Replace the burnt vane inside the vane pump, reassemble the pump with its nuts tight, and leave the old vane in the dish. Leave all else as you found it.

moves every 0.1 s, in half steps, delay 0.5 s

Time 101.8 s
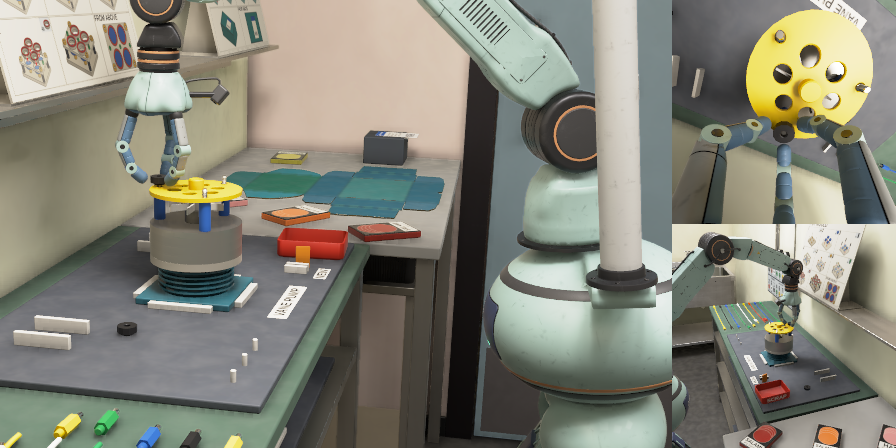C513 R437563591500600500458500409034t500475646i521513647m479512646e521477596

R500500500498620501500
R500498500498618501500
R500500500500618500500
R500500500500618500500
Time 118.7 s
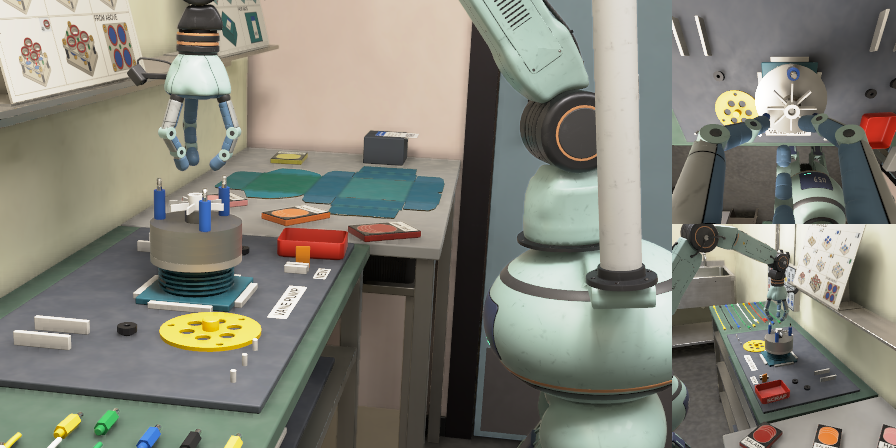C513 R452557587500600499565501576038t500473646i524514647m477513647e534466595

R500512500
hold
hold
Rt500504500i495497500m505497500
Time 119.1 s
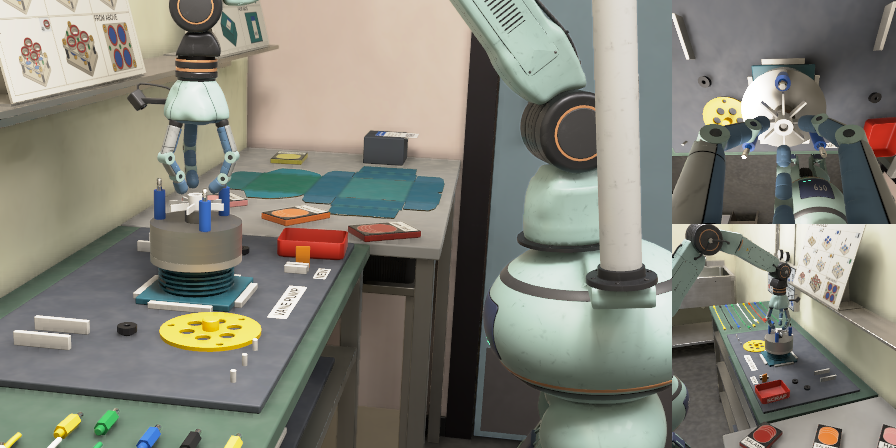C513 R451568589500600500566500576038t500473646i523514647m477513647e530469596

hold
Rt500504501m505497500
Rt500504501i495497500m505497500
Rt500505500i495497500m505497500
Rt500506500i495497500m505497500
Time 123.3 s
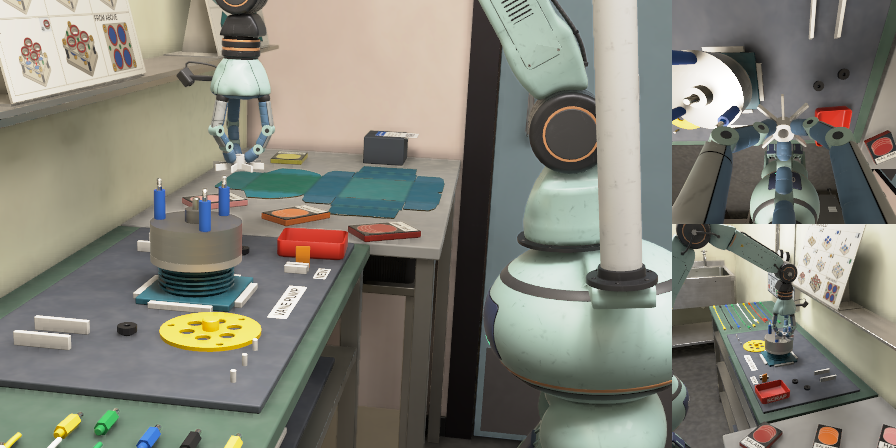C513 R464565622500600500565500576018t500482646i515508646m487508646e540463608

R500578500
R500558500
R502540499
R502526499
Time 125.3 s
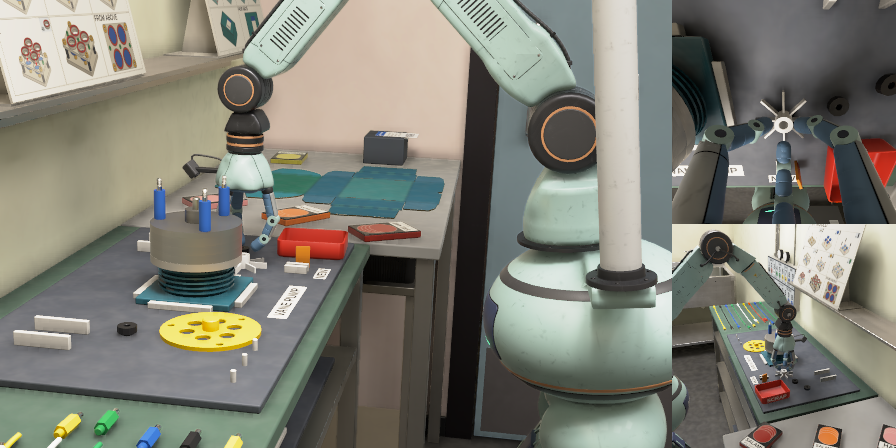C513 R465596625500600500564500577028t500476647i519511647m482510647e526473611

R473432469500462500500
R468450460500462500500
R462464454500460500500
R452482444500462500500
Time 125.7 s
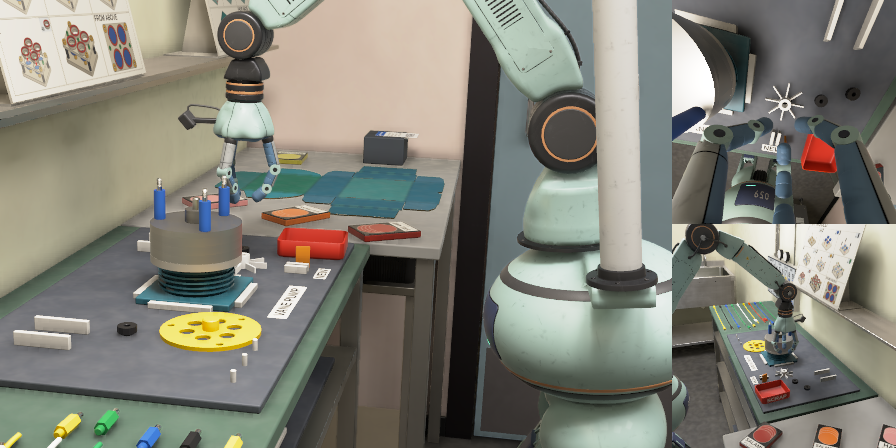C513 R464572623499600500539500592030t500477646i520511647m480511647e538464608

R445492434500462500500
R438496426500460500500
R437500424500462500500
R444508432500470500500
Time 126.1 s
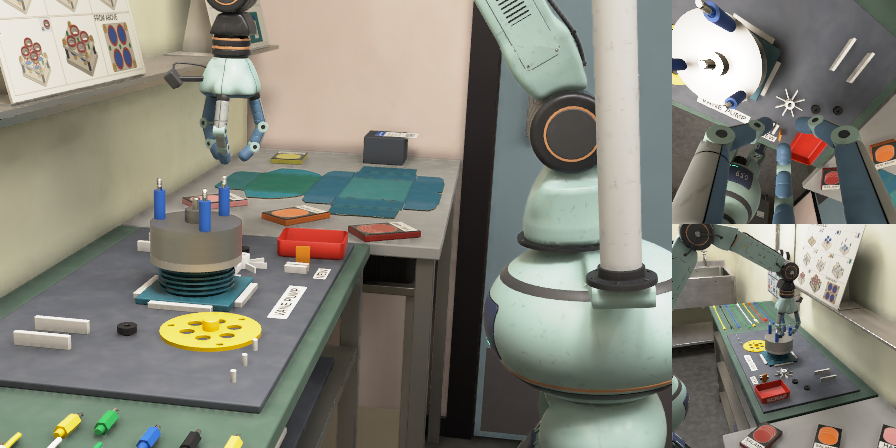C513 R458558616500600500510500599030t500477647i520511647m480511647e538464605

R455516445498478501500
R472534467
R489550487
R499556496501500502500
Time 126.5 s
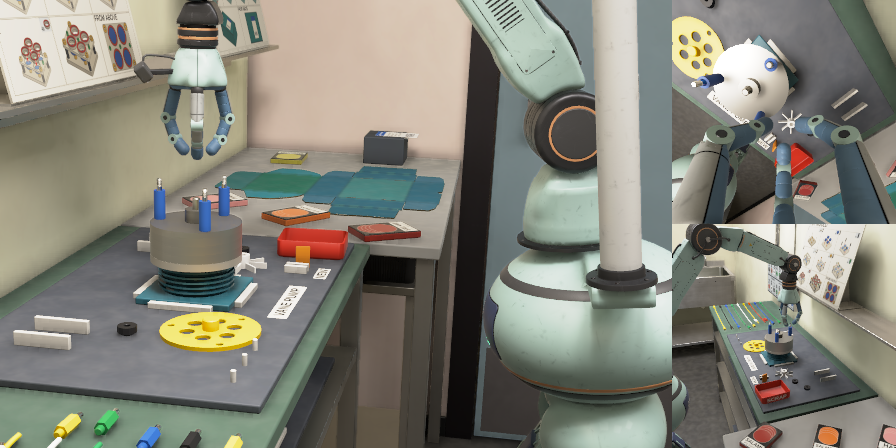C513 R447556603500600500484500599030t500477647i520511647m480511647e531469601

R500552500
R500540500
R500528500
R500514500
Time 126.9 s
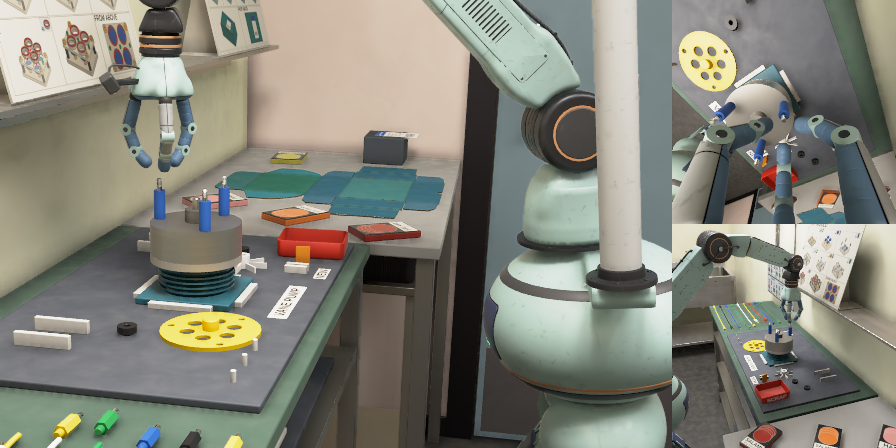C513 R438560591500600500468500595030t500477647i520511647m480511647e522476597

hold
hold
hold
Rt500506500i495497500m504497500
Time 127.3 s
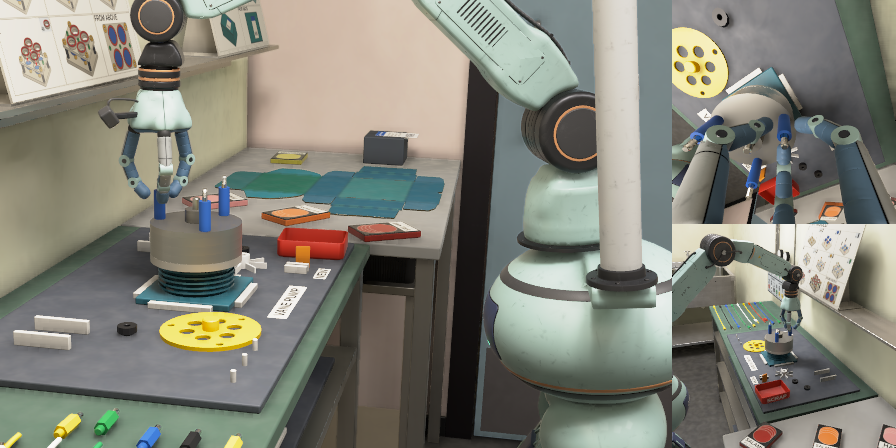C513 R437571591500600500467500595030t500477647i520511647m480511647e519479596

hold
Rt500506500m505497500
Rt500506500i495497500m505498500
Rt500506500i495497500m505498500
Rt500506500i495497500m505498500
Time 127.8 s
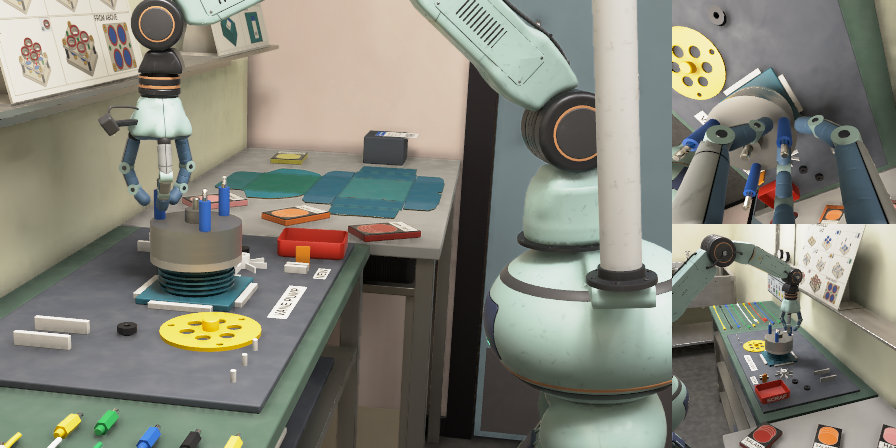C513 R437572591500600500468500595029t500478647i519511647m480511647e519479596

Rt500501499i499500499m505497499
Rt500505497i494497497m505497497
Rt500510495i488494493m510494494
R500498500
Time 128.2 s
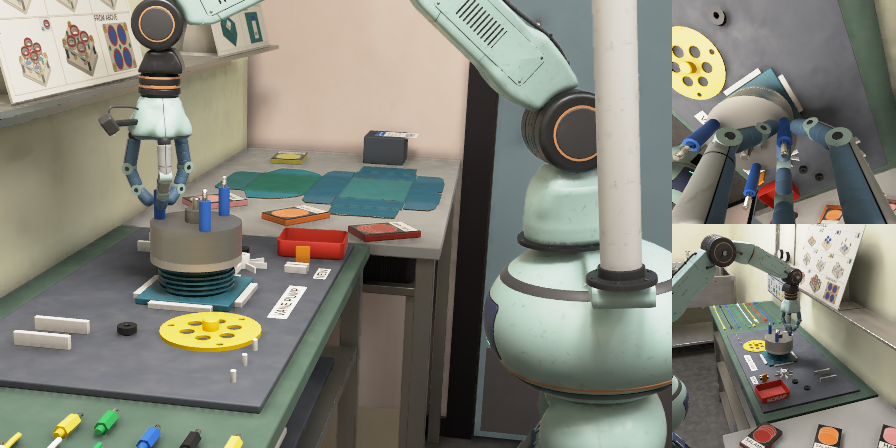C513 R437572591500600500468500595016t500485647i514508647m485508647e519479596

R500486500t500509496i489494494
R501470502
R501448502
R500432500
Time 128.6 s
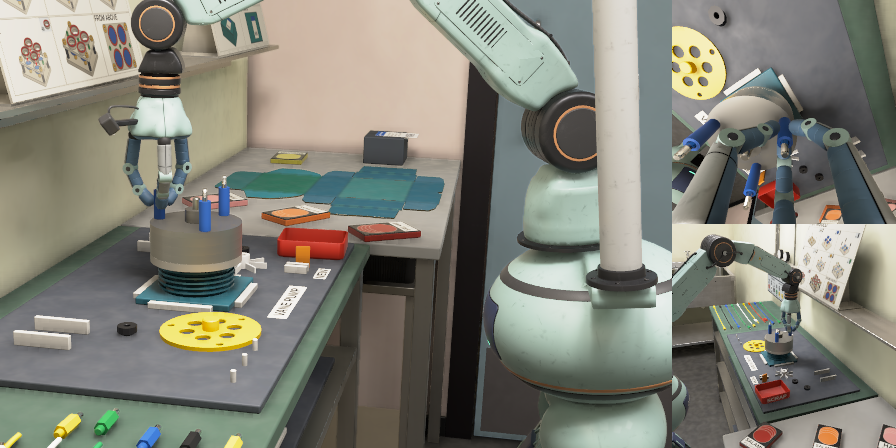C513 R437572591500600500468500595013t500486647i513507647m488508647e519479596

R499430498t500510495i488494493m510493494
R498442492t500508496i489494495m509494495
R490460470
R484478444
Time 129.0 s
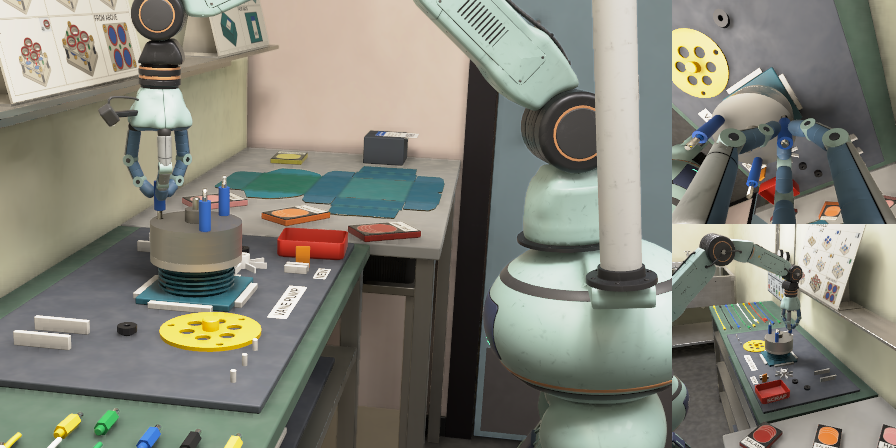C513 R437566591500600500468500595012t500487647i513507647m488507647e520478596

R480494425i489494494
R477502417
R479512423
R483522434
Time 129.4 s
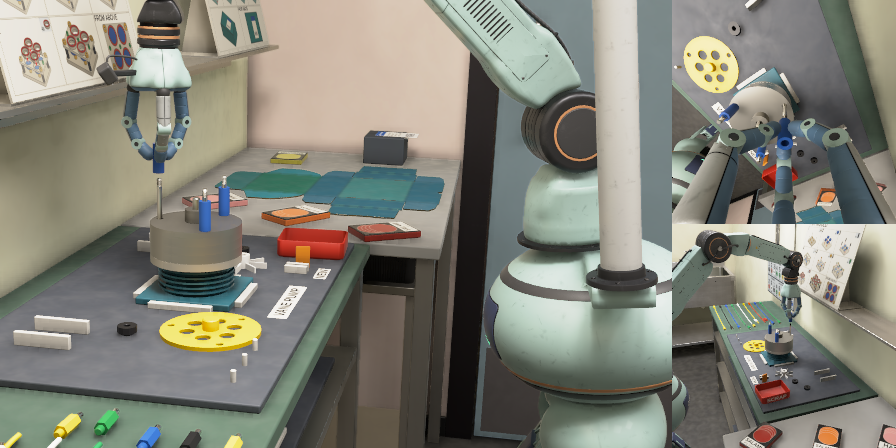C513 R437553588499600500468500595012t500488647i513507647m488507647e522476595

R485536446
R487552454
R490572463
R493586471
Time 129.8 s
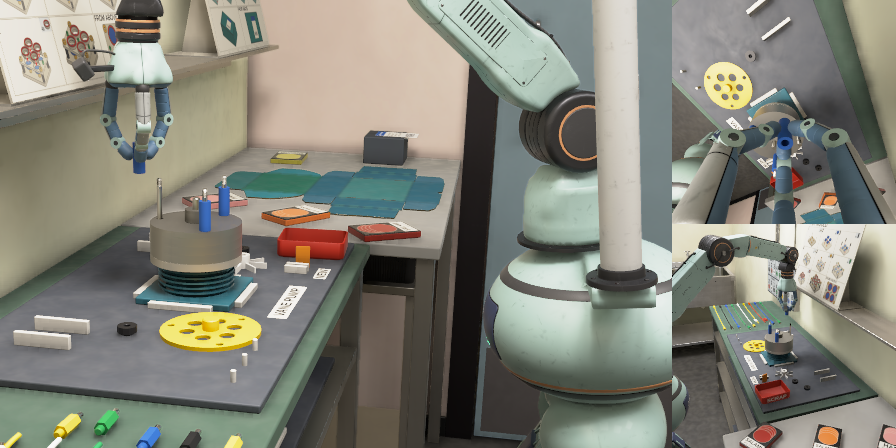C513 R433553573500600500468500595012t500487647i512507647m488507647e518480590

R496594480498500501500
R497598490t500509496m511494494
R499600498t500510495i488493493m512493493
R500592500t500511495i486492492m513493492
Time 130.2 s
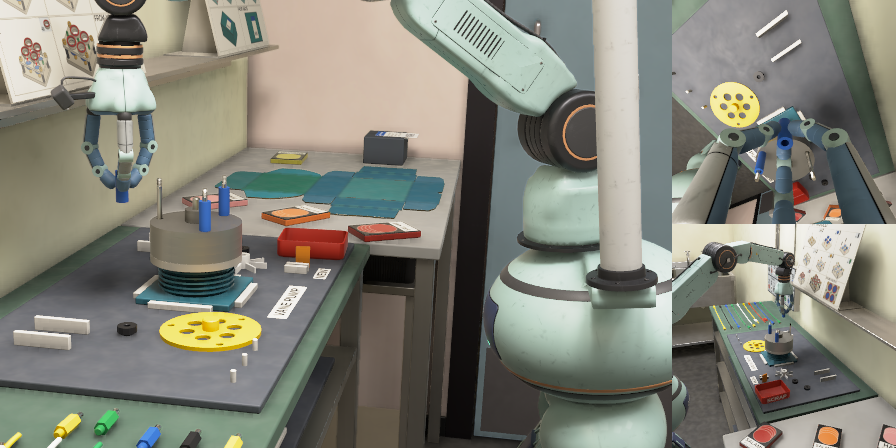C513 R430562562500600501468499595012t500487647i512507647m488507647e513487583

R500574500t500511494i485492491m514492491
R500558500t500510495i487493493m511493493
R500538500t500508496i489494494m510494495
R500522500m509495495
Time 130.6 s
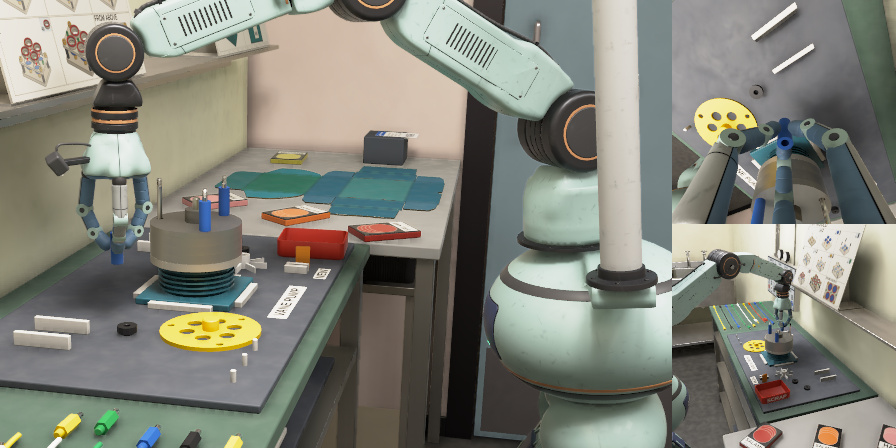C513 R429586558500600500468500595011t500488647i512507647m488507647e508496580

R500512500
Ri489495494
hold
hold
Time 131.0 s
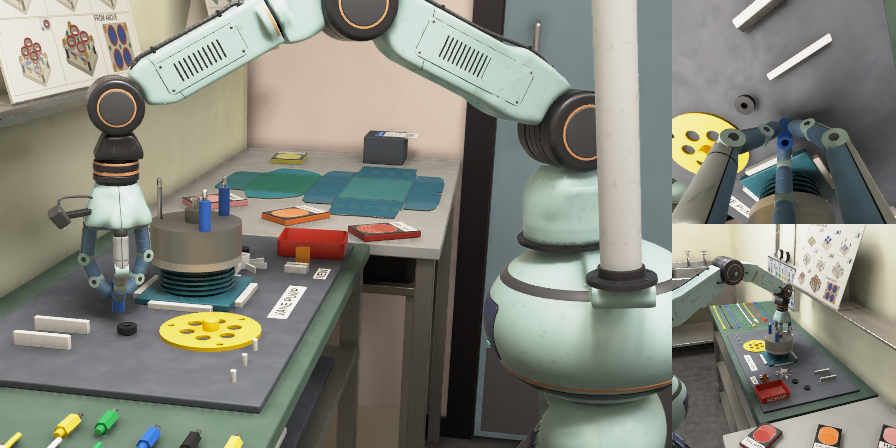C513 R428599558500600500468500595011t500488647i512507647m488507646e505502580

Rt500506497i492496496m508496496
Rt500502499i497498499m503498499
Rt500499500i501500500m499500500
R500498500t500497500i503501500m497502500
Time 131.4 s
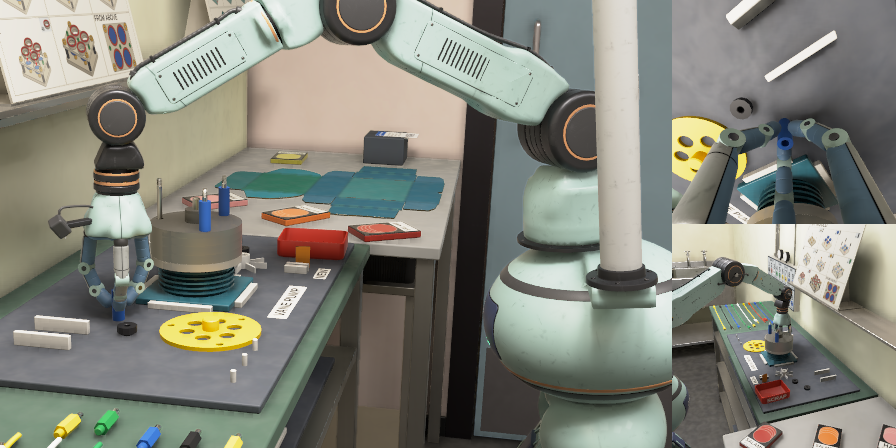C513 R428601558500600500468500595012t500488647i512507647m487508646e505502580

R500486500t500495500i504503500m496503500
R500470500t500489499i508505499m491505499
R500448500t500492500i506504500m494503500
R500428500i504502500m497501500
R501412502
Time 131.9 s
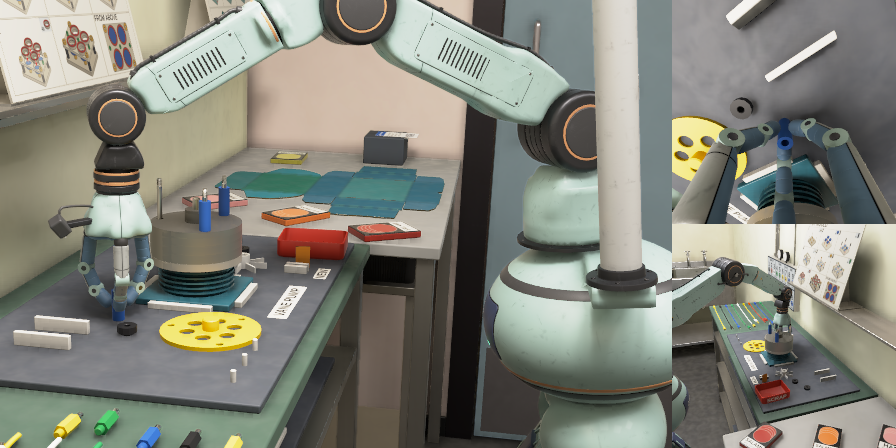C513 R428600558500600500468500595014t500486647i513508647m486508647e505502580

R503404503
R507402508
R511408515
R516418524
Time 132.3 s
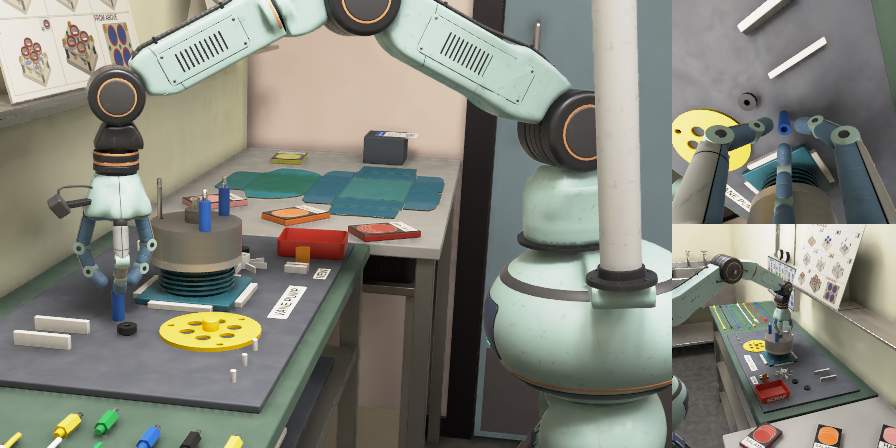C513 R428590558499600500468500595031t500477647i520512647m479512646e507497580

R523432531
R529450537
R536466545
R544482557
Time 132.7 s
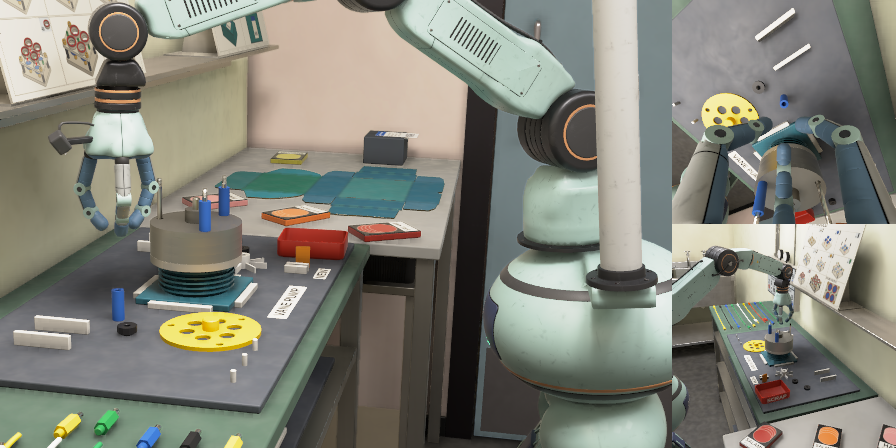C513 R430569560499600500468500595031t500476647i520512647m480512646e513489582

R551492567
R556496574
R559496578
R562496581
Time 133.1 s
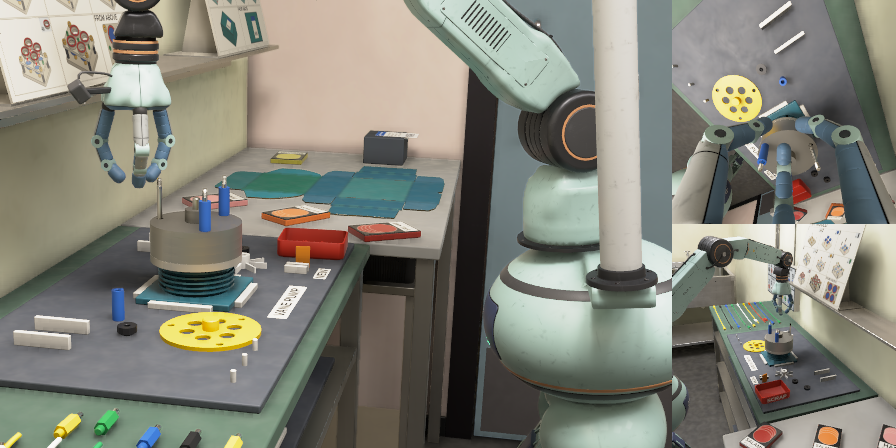C513 R436557568499600500468500595031t500476647i520512647m480512646e520479587

R558500576
R550508564
R537518549
R522536529
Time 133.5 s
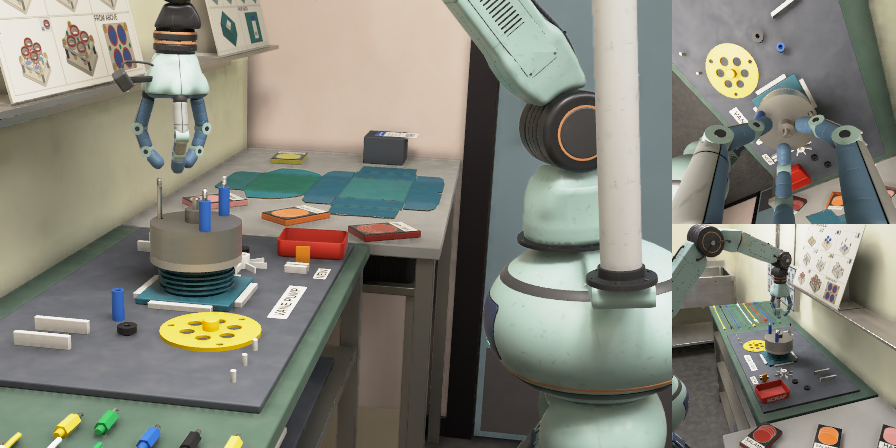C513 R447556582499600499468500595031t500476647i520512647m480512646e528471593

R508552510
R501556502
R500550500
R500538500
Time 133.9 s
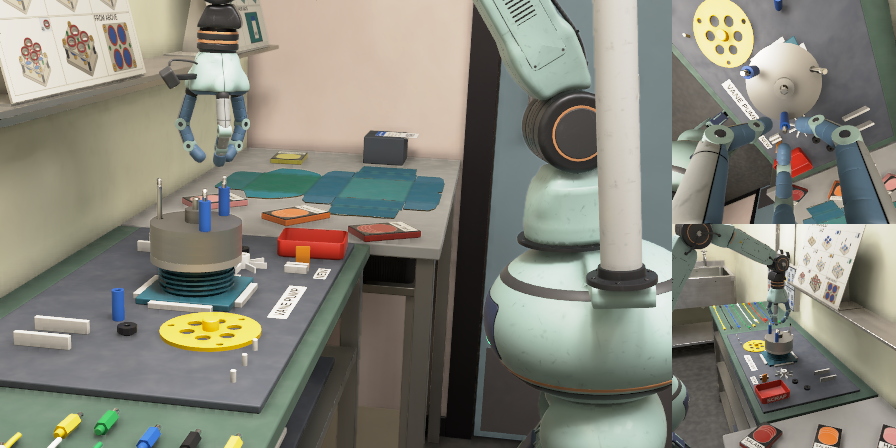C513 R459558598499600499468501595031t500476647i520512647m480512646e540462600

R499524498
R500512500
R500506500
hold
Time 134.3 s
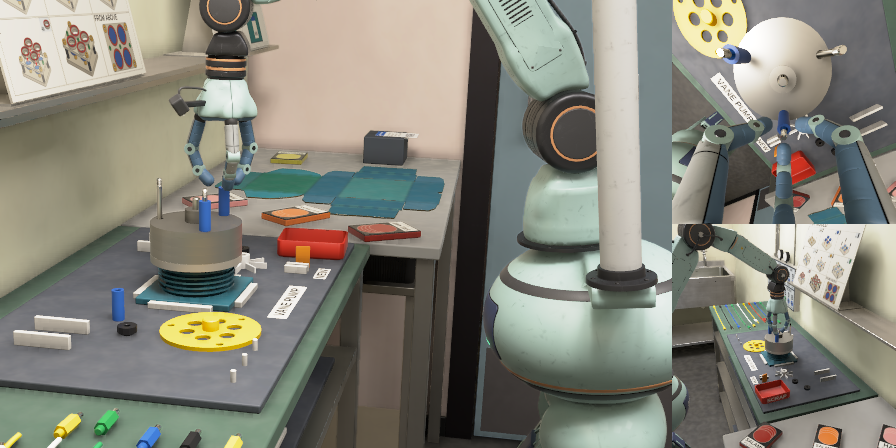C513 R460569599500600499468500595031t500476647i520512647m480512646e536465600

hold
hold
Rt500506500i495497500m504498500
hold
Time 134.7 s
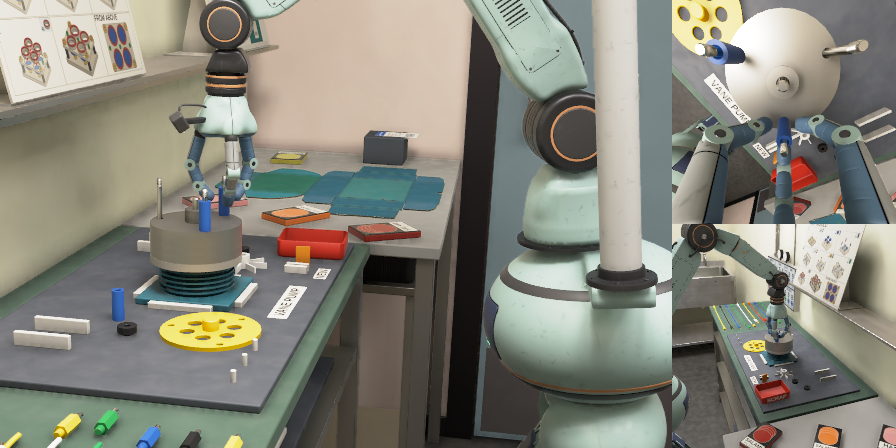C513 R460572599500600500468500595031t500476647i520512647m480512646e535465600

Rt500506500m504498500
Rt500506500i495497500m504498500
Rt500506500i495497500m504498500
Rt500506500i495497500m504498500
Rt500501499m504497500
Rt500500499i499500499m502499500
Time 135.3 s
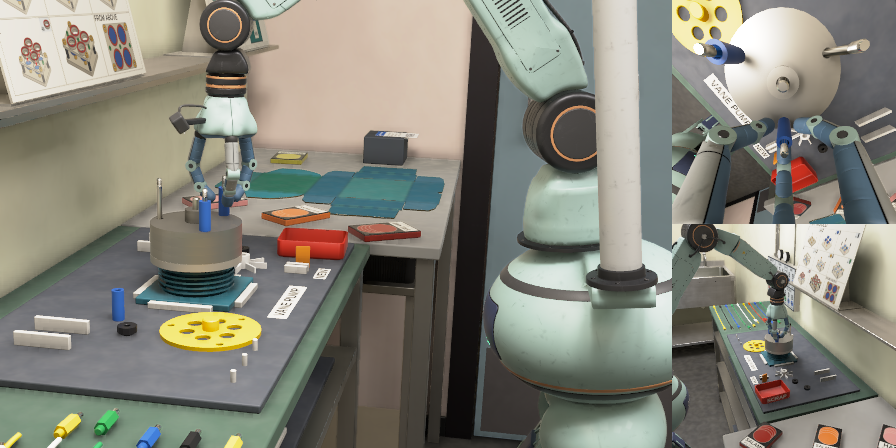C513 R460572599500600500468500595024t500480647i518510647m482510646e535466600

R500500500t500506497i493496496m505497497
R500498500t500511495i489493493m509495494
R500484500t500511496
R500466500t500509496
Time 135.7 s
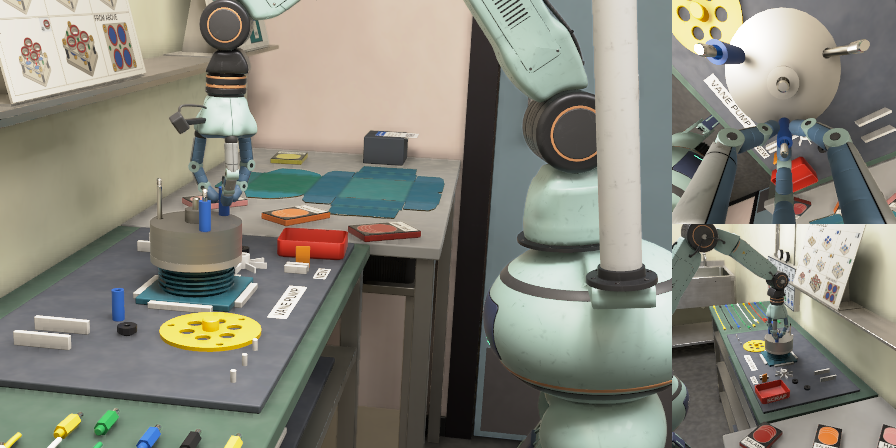C513 R460572599500600500468500595014t500486648i513507648m486508647e535466600

R500444500i489494495
R501426502m509494495
R500430506
R497442516
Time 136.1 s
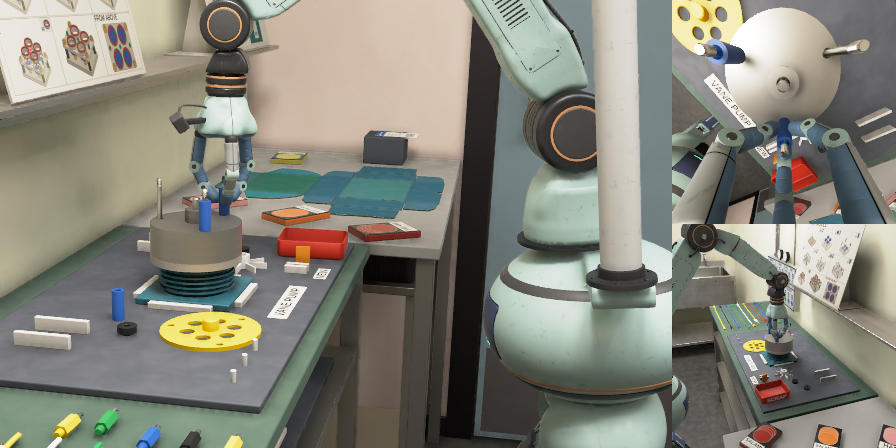C513 R460572599500600500468500595012t500487647i512507647m487508646e535465600

R490466541
R486482568
R483494590
R481500603502500499500
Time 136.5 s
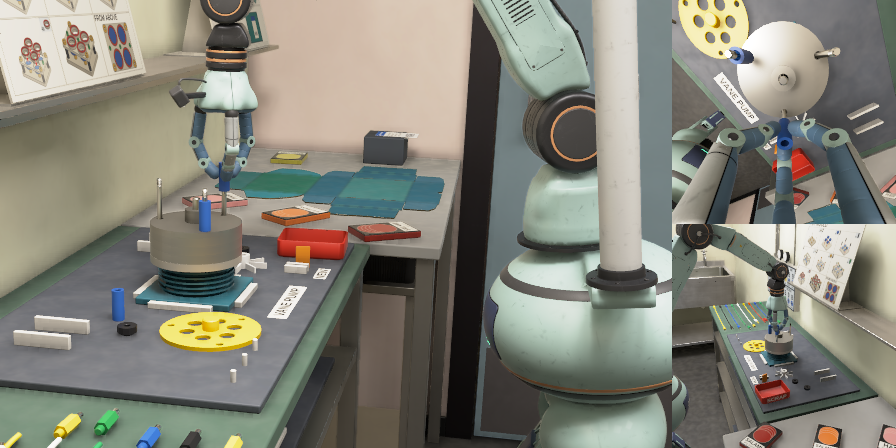C513 R460561599500600499468500595012t500487647i512507647m488508646e540463600

R481504609
R480504605
R481508603
R480514601t500509496i488493493m510493495
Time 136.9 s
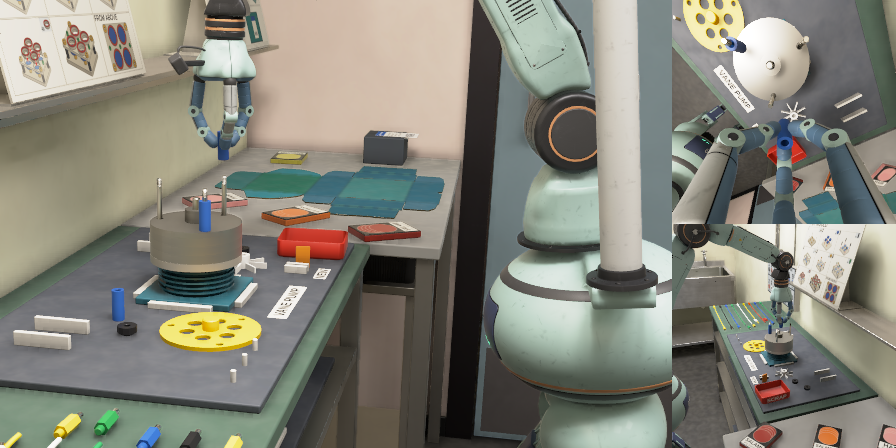C513 R458552610500600499468501595012t500487647i512507647m487508646e540463604

R484522592i489493494m509494495
R486530580t500508496
R486540568
R489548558
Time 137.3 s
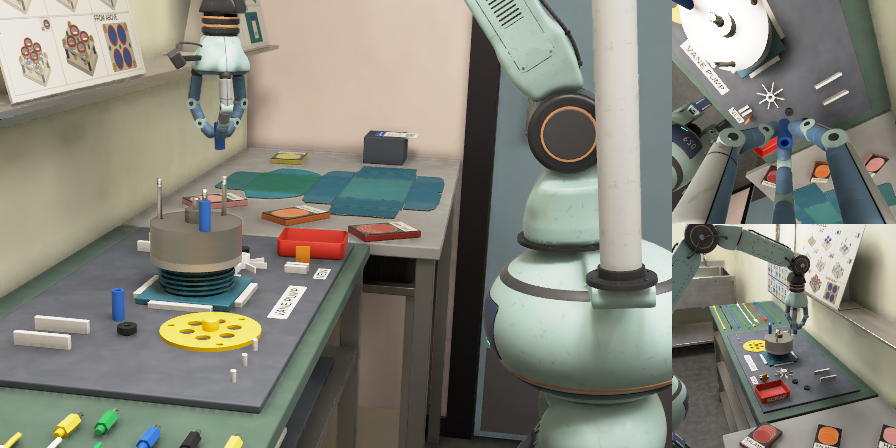C513 R454552630500600499468501595012t500487647i512507647m487508646e535466611

R491560549
R493568538
R494578527
R497584518
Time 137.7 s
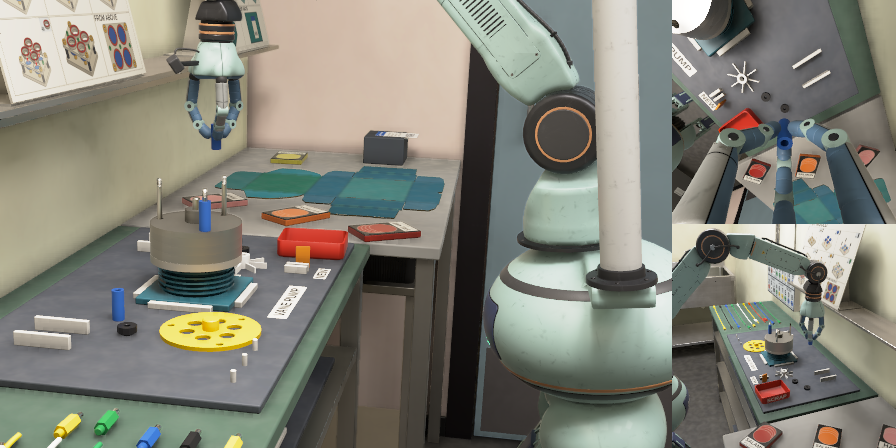C513 R450558653500600499468501595012t500487647i512507647m487508646e527475621

R499594509
R501598502
R500584500t500510496i488492493m511493494
R500562500t500511495i486492492m513492493
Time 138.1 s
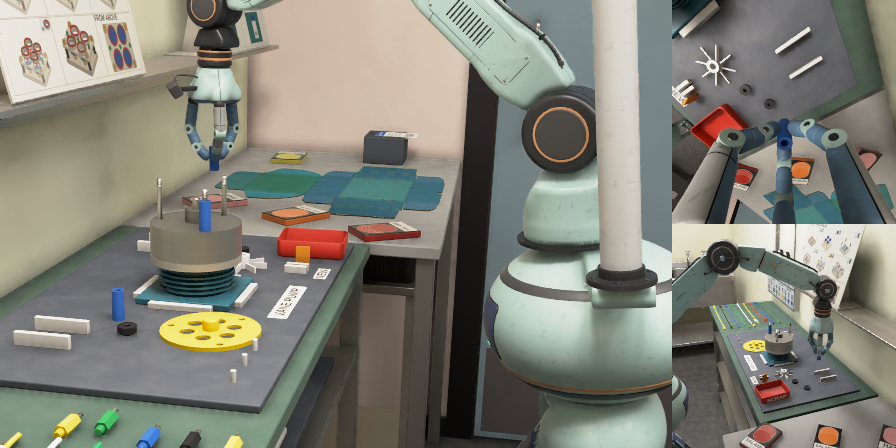C513 R449570662500600499468501595012t500487647i512507647m487508646e523481626

R500542500t500510496i488492493m511493494
R500526500t500508496i490494494m509494495
R502514499
hold
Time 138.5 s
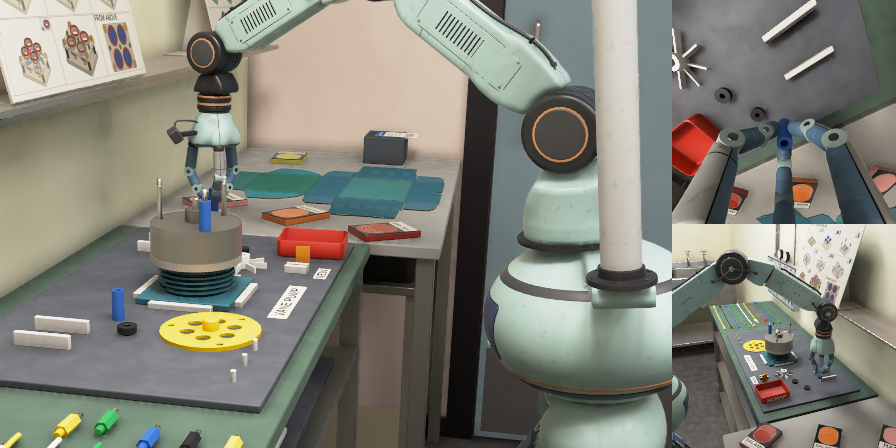C513 R448590664500600500468500595012t500487647i512507647m487508646e518489630

hold
Rt500504498i495497497m505497497
Rt500501500i499500500m501500500
Rt500498500i502501500m498501500
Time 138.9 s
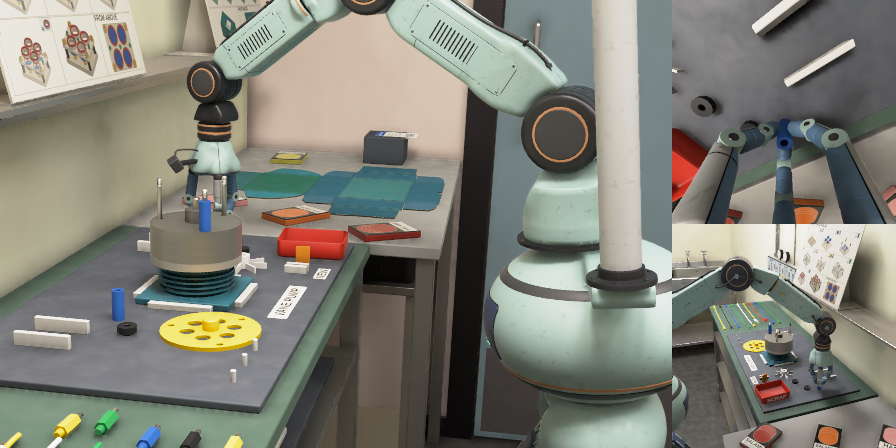C513 R448600664500600500468500595011t500487647i512507647m487507646e515493631

R500498500t500496500i503502500m496502500
R499486498t500489500i508504500m491504500
R500470500t500490499m492504500
R500446500t500494500i505503500m496502501
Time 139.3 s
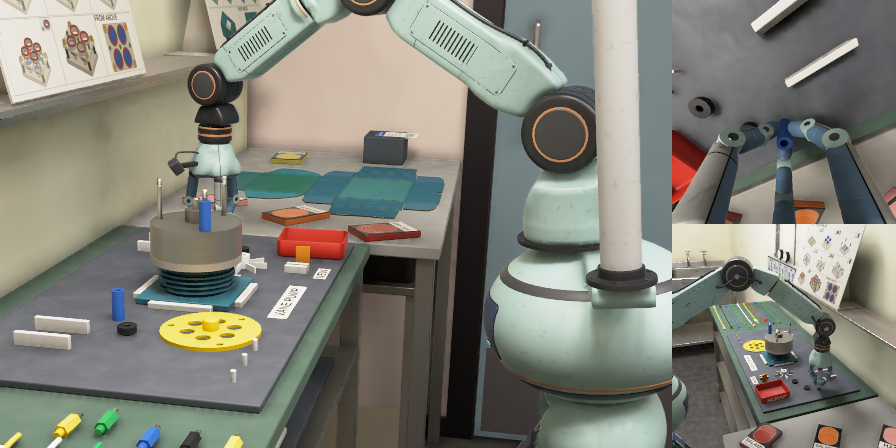C513 R448601664500600500468500595013t500487647i513507647m487508646e515493631

R500426500
R499418496m501500500
R499418492
R501426485
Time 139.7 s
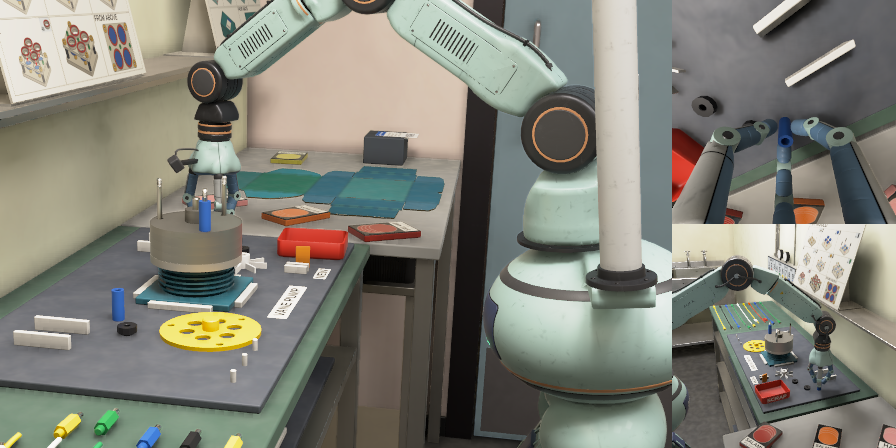C513 R448597664500600500468500595028t500478647i518511647m480511646e516492631

R501434477
R502440466
R503444457
R505452446
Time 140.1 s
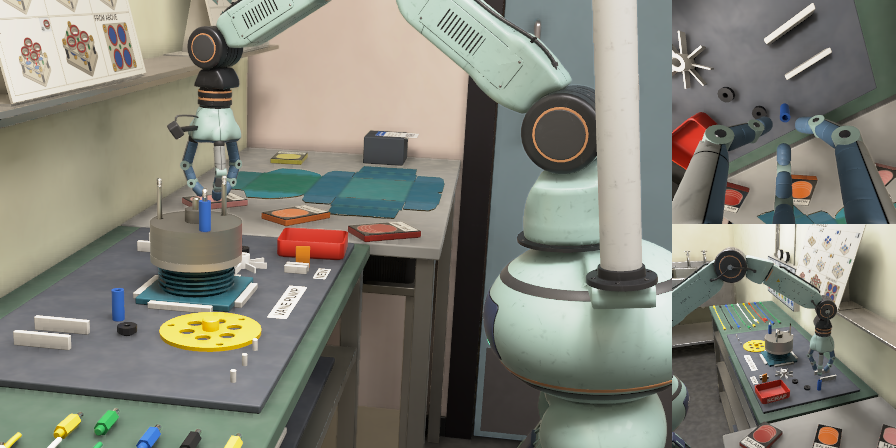C513 R448583664499600500468500595031t500476647i520512647m479512647e519486629

R507460437
R506464427
R507470418
R508478409
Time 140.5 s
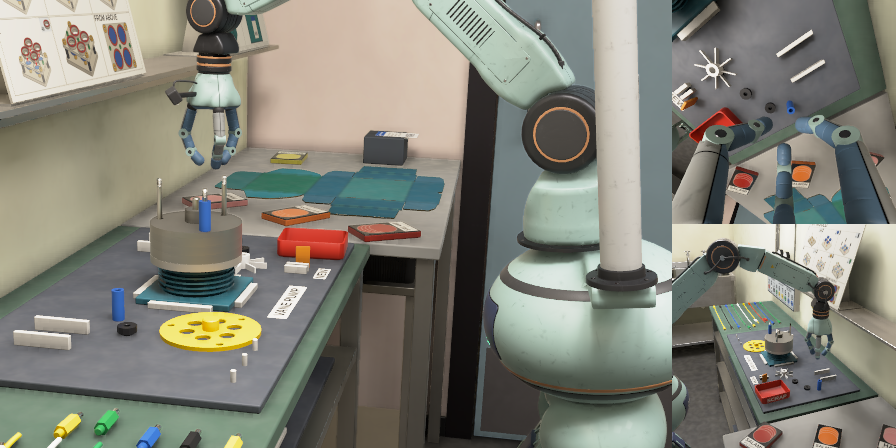C513 R449568658499600500467500595031t500476647i520512647m480512646e524480625

R508482403
R509488398
R508494396
R508496396
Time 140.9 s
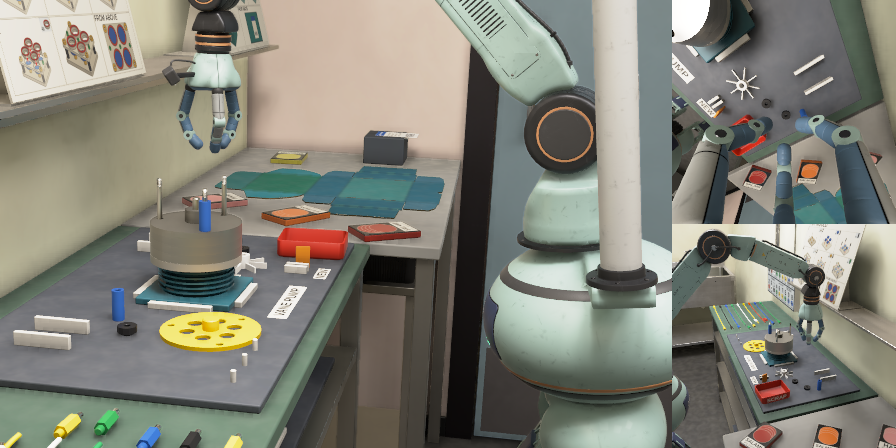C513 R450559641500600500468500595031t500476647i520512647m480512646e530471615

R508498396
R508498396
R510500396
R509500398
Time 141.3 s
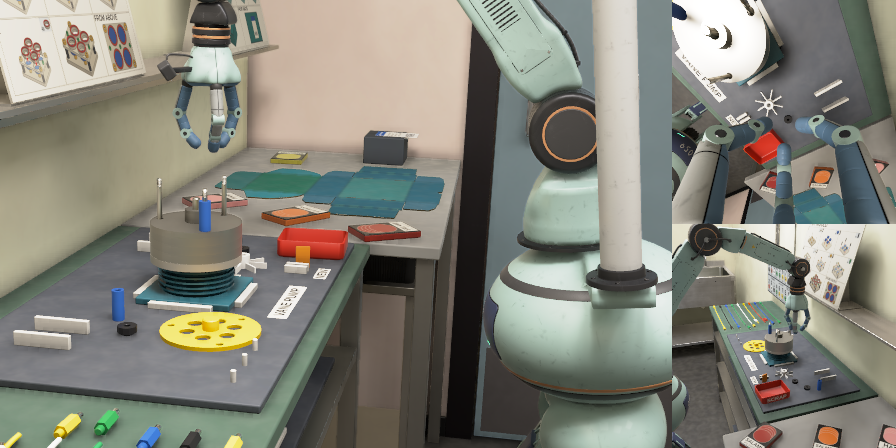C513 R452556619500600501468499595031t500476647i520512647m480512646e534467607

R510500400
R508506413
R506518433
R502536461
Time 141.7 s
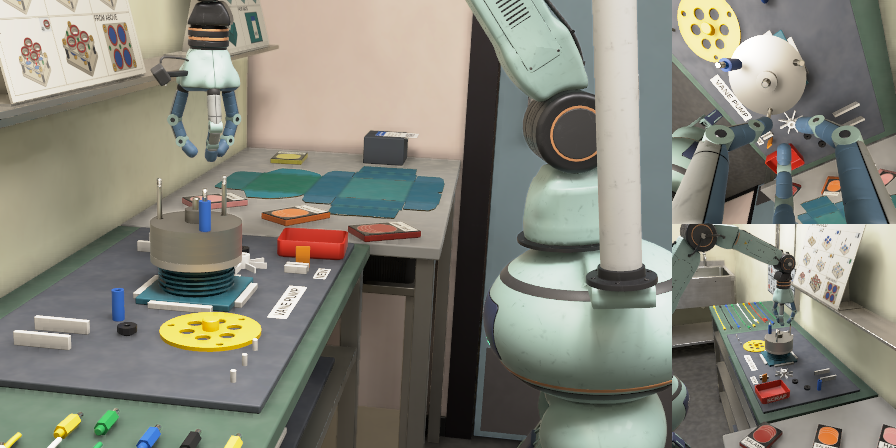C513 R454556599500600501468499595031t500476647i520512647m480512646e536465601

R501550485
R501554497
R500550500
R500540500
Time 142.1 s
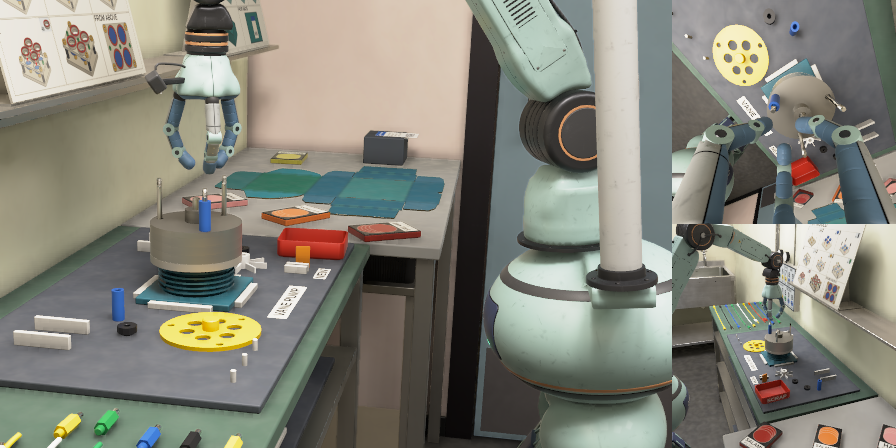C513 R456557577500600501468499595031t500476647i520512647m480512646e536465593

R501528502
R501514502
hold
hold
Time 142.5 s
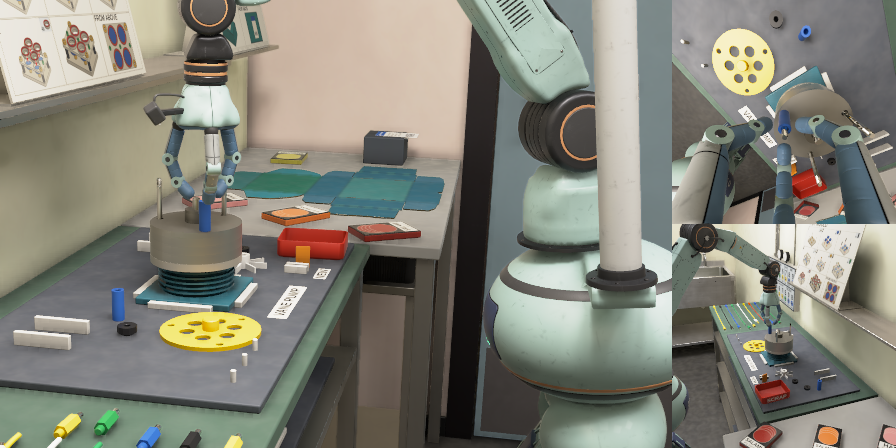C513 R456567575500600501468499595031t500476647i520512647m480512646e533467592

Rt500506500i495497500m504497500
R500500500500498500500
Rt500506500
Rt500506500i495497500m504498500
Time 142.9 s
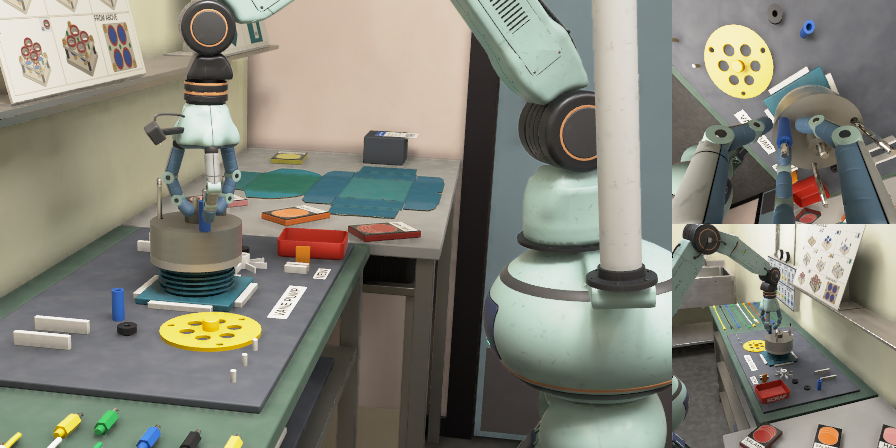C513 R456572575500600500468500595031t500476647i520512647m480512646e531469591

Rt500506500i495497500m504498500
Rt500506500i495497500m504498500
Rt500501499m504498500
Rt500501499i499499499m502499500
Rt500507497i493496496m505497497
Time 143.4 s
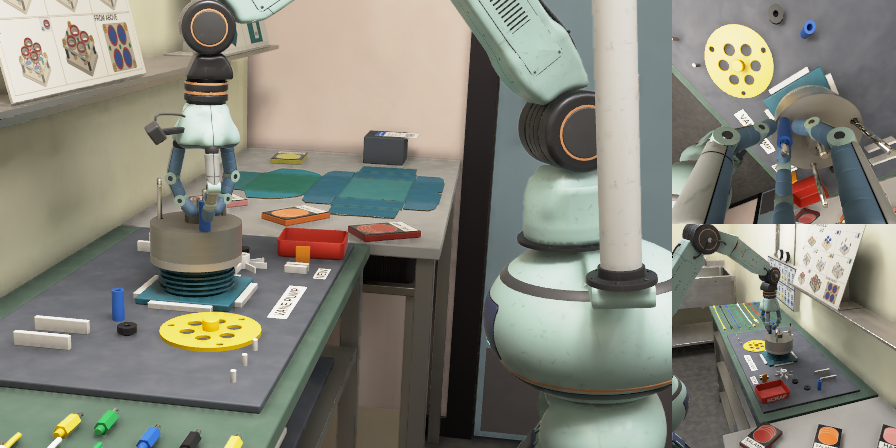C513 R456572575500600500467500594021t500483647i516509647m484509646e531469591

R500498500t500511495i488493493m510494494
R500486500
R500470500
R500448500t500509496
